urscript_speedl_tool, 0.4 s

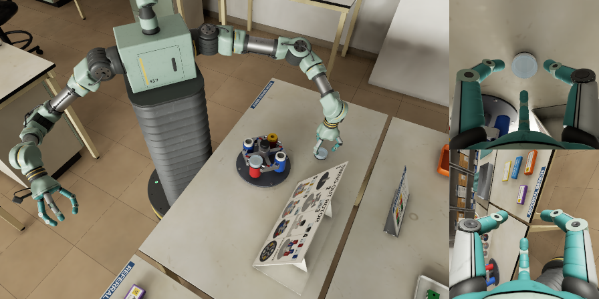R -589 928 481, 50 58 -65, -35 82 46, 63, tips 0 -39 147, 35 20 147, -35 20 147. L 398 1097 890, 0 100 0, 95 0 -30, 74, tips 0 45 146, 39 -23 146, -39 -23 146. Base. Camera 1159, -3 78 63, 100 4 0

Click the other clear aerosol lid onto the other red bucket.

speedl(in_tool([0.000, 0.000, 0.000, 0.00, 0.00, 0.00]), a=5) # right
rq_move(141) # right
set_thumb([0.000, 0.000, 0.000]) # right
set_index([0.000, 0.000, 0.000]) # right
set_middle([0.000, 0.000, 0.000]) # right
speedl(in_tool([-0.001, -0.001, 0.000, 0.00, 0.00, 0.00]), a=5) # left
rq_move(122) # left
set_thumb([0.000, 0.000, 0.000]) # left
set_index([0.000, 0.000, 0.000]) # left
set_middle([0.000, 0.000, 0.000]) # left
set_base([0.000, 0.000, 0.000])
